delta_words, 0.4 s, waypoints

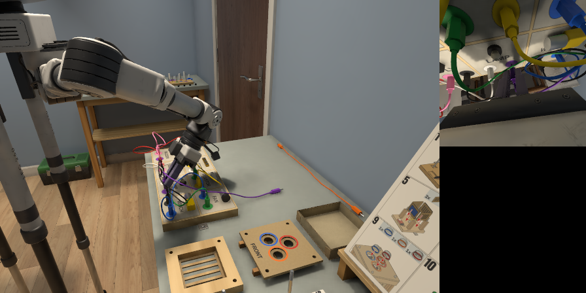R -162 427 682, -55 77 -32, 42 -8 -91, 12. Base. Camera 1285, -1 43 90, 100 3 0

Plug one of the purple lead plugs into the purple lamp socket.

R down 4 near 2 tipaway 5 tipleft 1 close 12 B500500500
